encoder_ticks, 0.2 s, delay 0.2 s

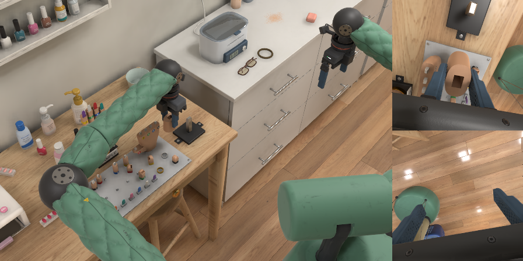R joints -66 82 95 120 102 -116 25, 464 -631 268, 0 0 -100, 0 -100 0, 110. L joints 100 9 -94 85 100 -88 -9, 774 -188 130, 0 0 -100, -99 -11 0, 34. Torso joints 487. Base. Camera -106 528 1313, 49 -47 -74, -68 -73 1
1297,2985,3125,3417,3210,731,2336,110,3183,2149,973,3010,3182,1048,1948,34,487,0,0,2048

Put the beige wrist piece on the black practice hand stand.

1298,2986,3126,3418,3211,730,2338,110,3177,2045,979,2898,3180,1044,1920,0,486,0,0,2048
